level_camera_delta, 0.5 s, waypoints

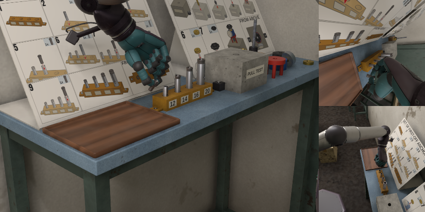R -5 302 944, 44 81 -38, 41 19 89, 0, tips 18 35 106, 19 54 108, 7 45 63, -10 43 57, -22 42 51. Camera 364, 0 34 94, 100 0 0

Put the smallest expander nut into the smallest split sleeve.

R517485531482425455500t501506497i501495497r500501499l500500500
